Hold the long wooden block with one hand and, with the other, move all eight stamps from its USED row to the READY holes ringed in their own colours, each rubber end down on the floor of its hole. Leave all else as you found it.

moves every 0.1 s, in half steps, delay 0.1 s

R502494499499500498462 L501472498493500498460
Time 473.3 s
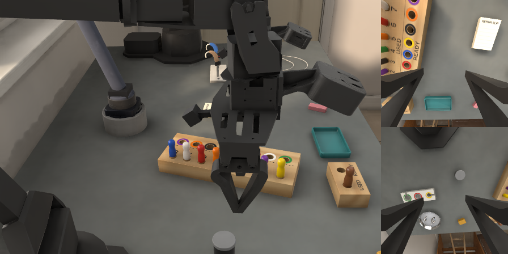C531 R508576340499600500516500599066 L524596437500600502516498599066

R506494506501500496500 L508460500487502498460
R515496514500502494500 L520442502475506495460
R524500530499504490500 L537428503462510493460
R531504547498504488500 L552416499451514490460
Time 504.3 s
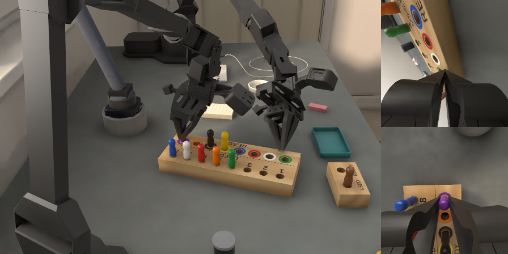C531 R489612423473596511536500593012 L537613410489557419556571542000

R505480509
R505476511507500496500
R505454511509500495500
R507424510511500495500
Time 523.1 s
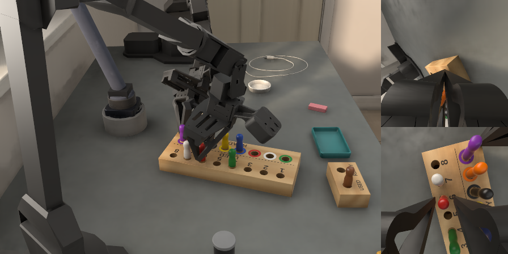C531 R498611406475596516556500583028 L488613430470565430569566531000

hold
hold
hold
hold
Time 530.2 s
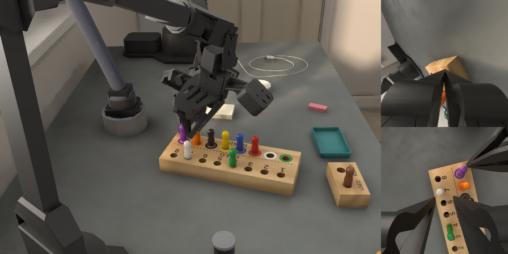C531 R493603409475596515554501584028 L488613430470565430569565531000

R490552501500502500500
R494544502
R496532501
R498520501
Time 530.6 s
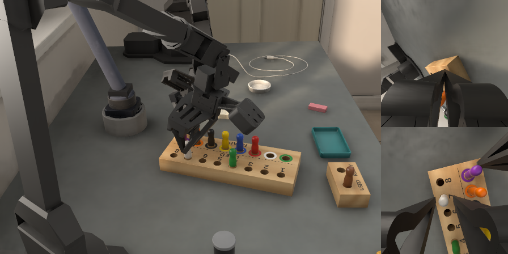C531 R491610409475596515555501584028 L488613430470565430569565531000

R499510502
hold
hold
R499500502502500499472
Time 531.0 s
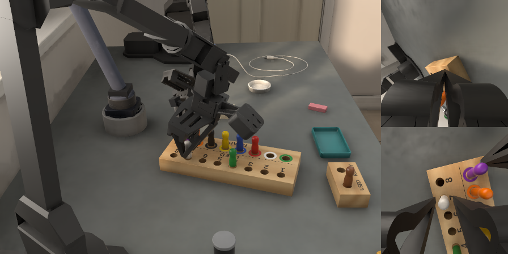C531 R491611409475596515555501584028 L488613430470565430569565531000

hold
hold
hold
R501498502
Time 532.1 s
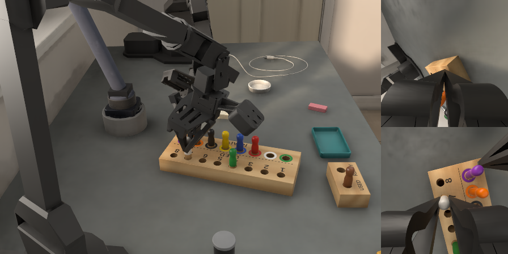C531 R491607409475596515554501584013 L488613430470565430569565531000

R562400504523500485500
R594418501526502484500
R617438500526502484500
R632448500528504483500
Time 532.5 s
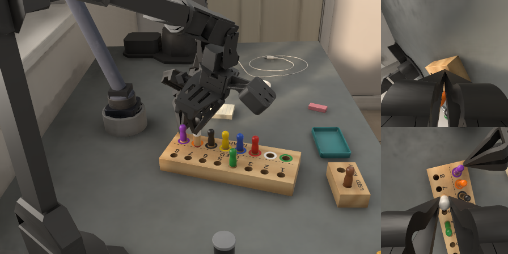C531 R498598409478595521554494584013 L488613430470565430569565531000

R639458497528504481500
R643470496526504484500
R639482497526504482500
R610512496521504487500
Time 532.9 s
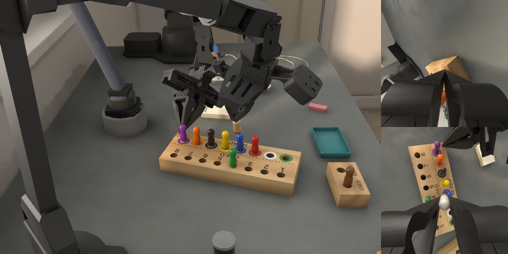C531 R517592408486593534553478582013 L488613430470565430569565531000

R572542497
R539554498507504496500
R519552500
R507544502
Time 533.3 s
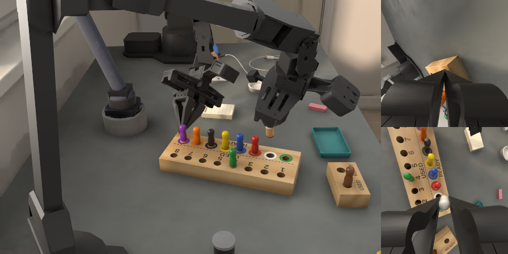C531 R531596407492591541552469579013 L488613430470565430569565531000

R504534501
R501524498500500500500
R498516494498500501500
R498508494498500501500
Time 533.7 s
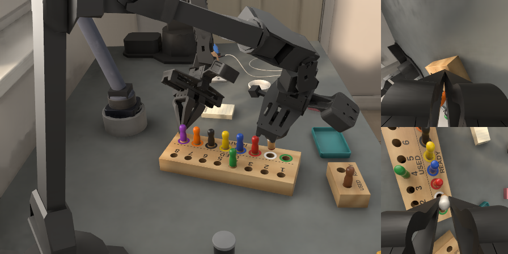C531 R531603407492591541553469579013 L488613430470565430569565531000

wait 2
R501500498
hold
R506502498499500498500
R508504500
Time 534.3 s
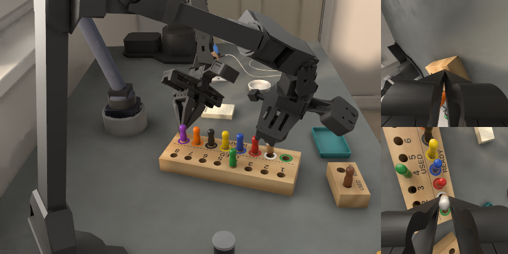C531 R531604406491591540553470580013 L488613430470565430569565531000

R508506500499498498500
R506506500499498498500
R508504498498498499500
R507502496
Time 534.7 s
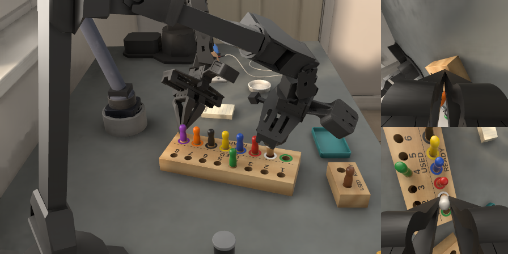C531 R531606406490591539552471580013 L488613430470565430569565531000

R504498501500500500500
R502496506502502501500
R504500505
R507502502500502500500
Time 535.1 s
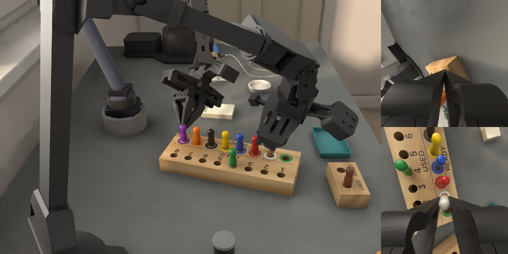C531 R531607406490592539552472581013 L488613430470565430569565531000

hold
R507498502499500498500
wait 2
R508496506492500502500
R510492512483498507500
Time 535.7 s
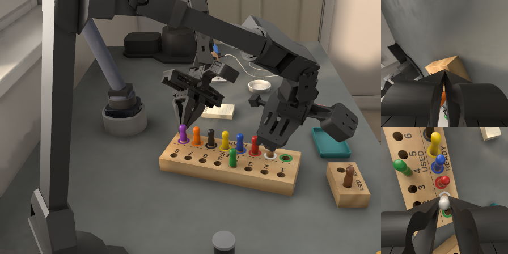C531 R531607406490592539553472580013 L488613430470565430569565531000

R510494514474498512500
R510498514473496514500
R510504512475496514500
R509512510476498511500
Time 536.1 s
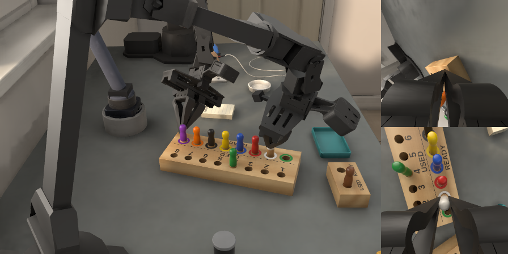C531 R531607407482595526554487583013 L488613430470565430569565531000

R504520507484498509500
R499524504
R499518502497500503500
hold
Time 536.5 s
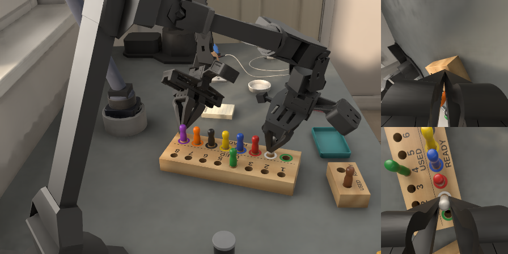C531 R531611408476595518553498584013 L488613430470565430569565531000

hold
R504492505501500498515
R507480504505500494500
R508476506
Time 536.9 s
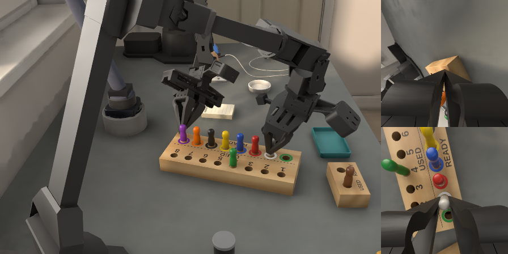C531 R531611408476595518554498584017 L488613430470565430569565531000

R508472506
R510450505506500492500
R511422507507498489500
R504392505507496489500
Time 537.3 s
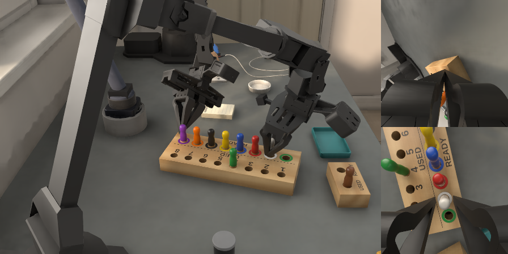C531 R531611408476595518553498585028 L488613430470565430569565531000

R491372499507494488500
R456388486503486491500
R421420474504480493500
R398462466503474495500
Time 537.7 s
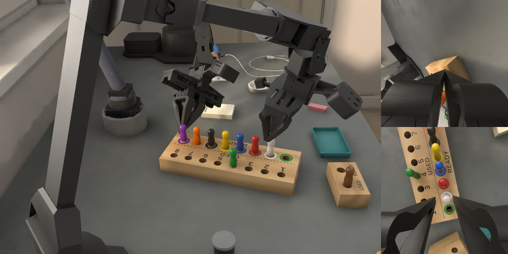C531 R530601407476596517551497586028 L488613430470565430569565531000

R398498466503474495500
R426532477501482498500
R457554490500490500500
R482554497
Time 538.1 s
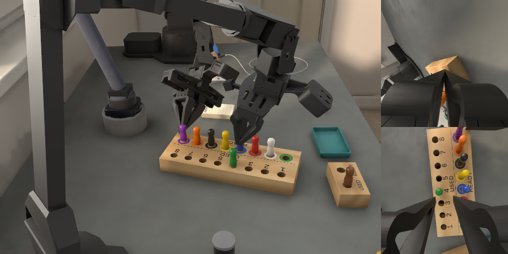C531 R515601402473595513540499592028 L488613430470565430569565531000

R494546502
R498538501
R499528502
R499518502
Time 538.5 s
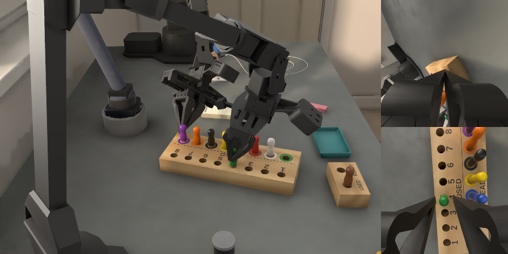C531 R513610401473596512538499592028 L488613430470565430569565531000

hold
hold
hold
R499500502500500500472
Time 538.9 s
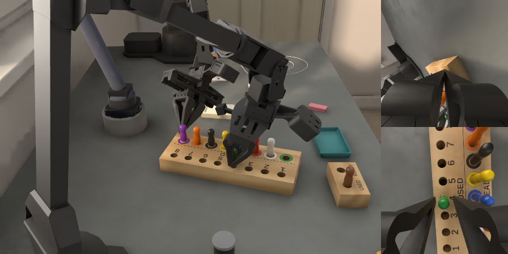C531 R513611401473596512538499592028 L488613430470565430569565531000

hold
hold
hold
R501496502502500499500
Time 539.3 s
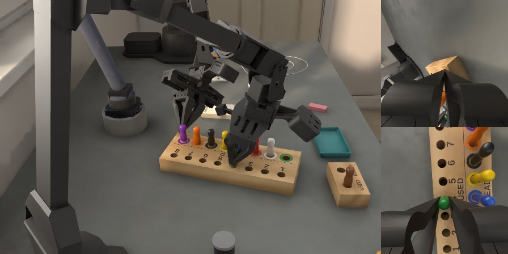C531 R513612401473596512538499592013 L488613430470565430569565531000

R506484506505500496500
R513470509506500492500
R515454508508500491500
R514438506
R512418505
R514402506509500489500
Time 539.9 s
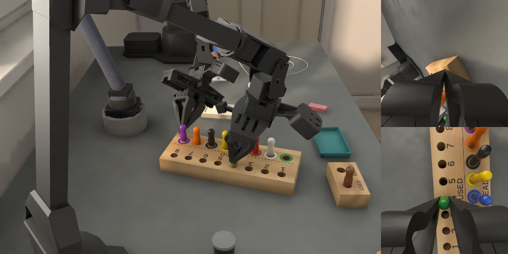C531 R513608401473595513538499593012 L488613430470565430569565531000

R532386509519500486500
R558378514528500481500
R595396517536502481500
R623428519538502482500
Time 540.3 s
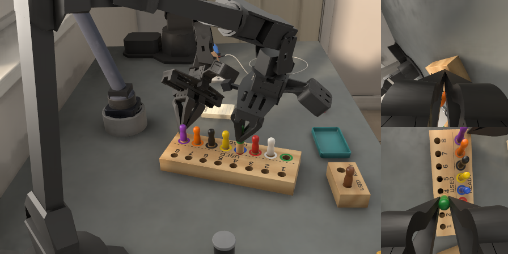C531 R517598402476595519537491592012 L488613430470565430569565531000

R631468519538504482500
R622514515533504486500
R585542510524506491500
R547554504
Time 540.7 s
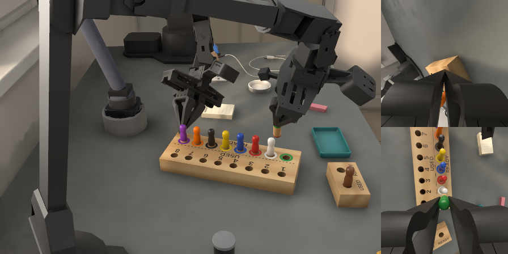C531 R535594404484592536536471589012 L488613430470565430569565531000

R522548504
R507542502
R503530497500500500500
R500520494498498501500
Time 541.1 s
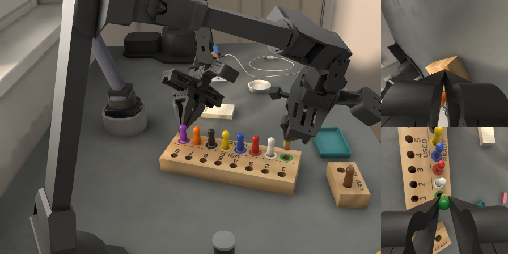C531 R539602405486590540537467587012 L488613430470565430569565531000

R500510494
hold
hold
R501498498500500500500
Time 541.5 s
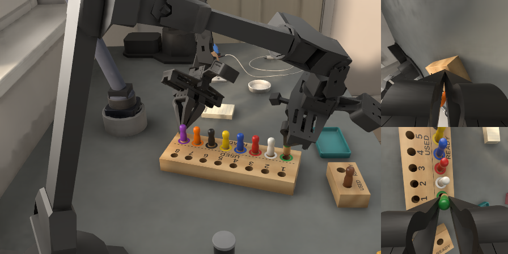C531 R539604404485591539536468588012 L488613430470565430569565531000

R501498498
hold
R504500499
R506502498499498498500
R506506498
R506504498499498498500
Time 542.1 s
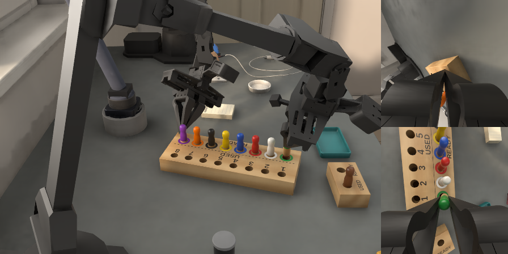C531 R539605404484591539536469588012 L488613430470565430569565531000

R504502499498500501500
R501502498498500501500
R503500497498500499500
R506498498
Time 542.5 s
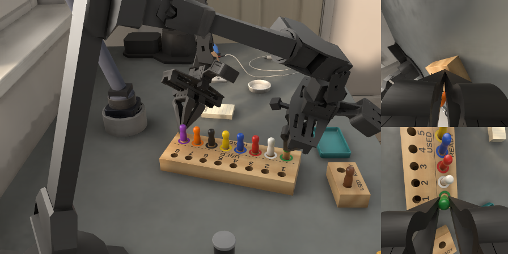C531 R538606403484591538536470588012 L488613430470565430569565531000

R505500503499500498500
R504500505502502499500
hold
R504498505
hold
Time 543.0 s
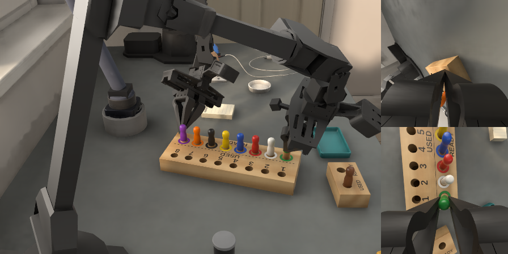C531 R538607404484591538536470588012 L488613430470565430569565531000

hold
R507494508490500501500
R509494510478498505500
R508496512470496505500
R508500512468496506500
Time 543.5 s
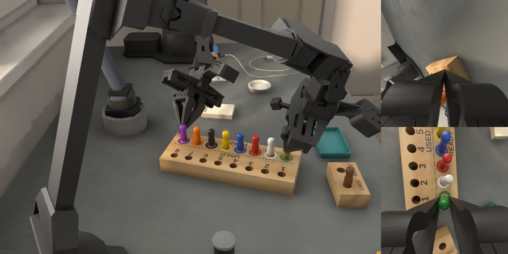C531 R539607404482592534537475589012 L488613430470565430569565531000

R508506512468496506500
R507510510473498506500
R502518508481498506500
R499522504
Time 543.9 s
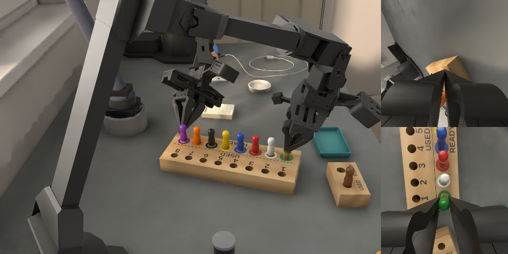C531 R539609405477596517537492593012 L488613430470565430569565531000

R499518504496500501500
hold
hold
R504488505501500498516
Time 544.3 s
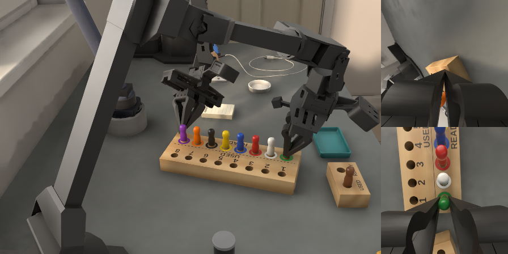C531 R539612405475596513536497593012 L488613430470565430569565531000

R506476506505500494500
R508474506
R508470506
R510452505506500492500
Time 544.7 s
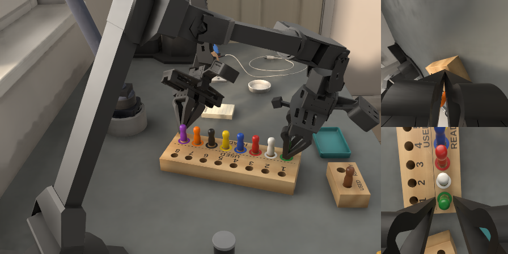C531 R539612405475596513536497593028 L488613430470565430569565531000

R512432507507498489500
R512410505
R509392501 L500516506
R498392492 L499494502501502498500
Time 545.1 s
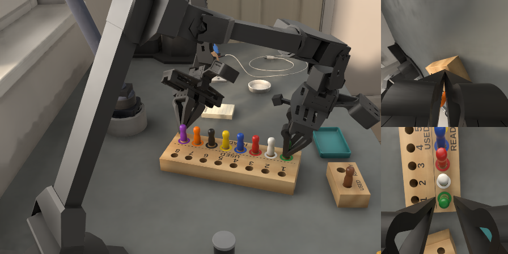C531 R539609406474596513536497593028 L488613430470565430569565531000

R487402483505502490500 L499468498495502497500
R476414476503502491500 L500442492491502497500
R463424467502502493500 L499418490487502498500
R444430454 L500402500
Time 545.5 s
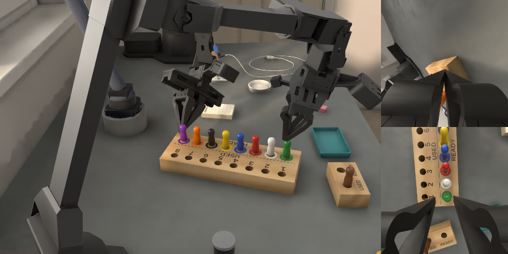C531 R537600404476596513536496593028 L488613431470566431569565532000

R428432441 L500390513489500499500
R419436433 L502392533
R419442435 L501398552
R430452442504500493500 L501404565
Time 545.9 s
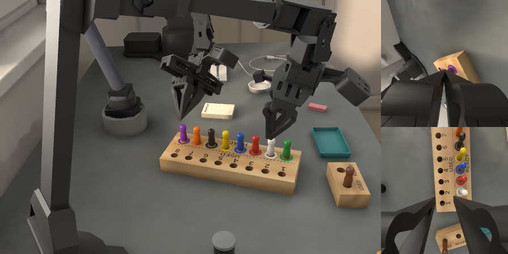C531 R525593395475596512536497593028 L488603433470565430569566532000

R442462453 L501410571
R463470469 L498422570
R480474483 L498434563
L499448544
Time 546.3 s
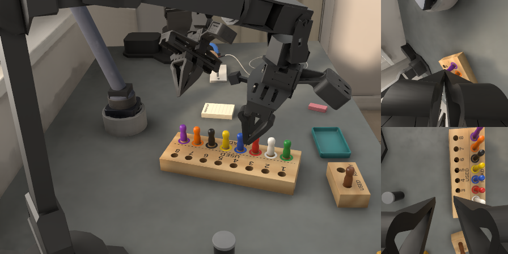C531 R517591388475596512536498593028 L488595442470565430569565531000

hold
hold
hold
L501470504
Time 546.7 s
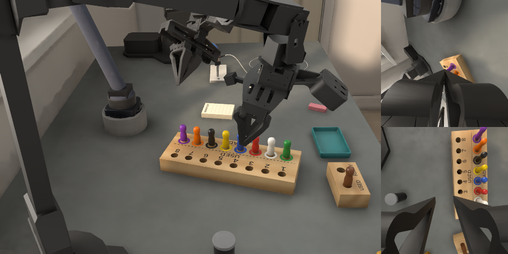C531 R516590388475596512536498593028 L488593448470565430569565531000

hold
hold
hold
hold
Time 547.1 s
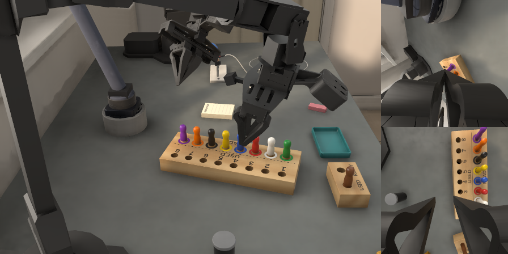C531 R516590388475596512536498593028 L488593448470565430569565531000

hold
hold
hold
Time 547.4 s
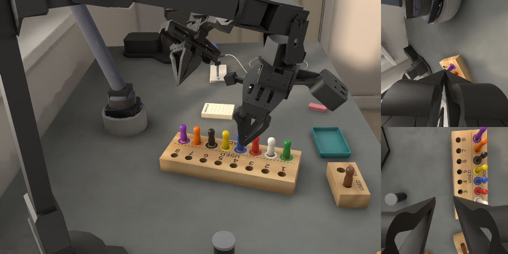C531 R516590388475596512536498593028 L488593448470565430569565531000

hold
hold
hold
hold
hold
hold
hold
hold
hold
hold
hold
hold
hold
hold
hold
hold
hold
hold
hold
R502480499
done
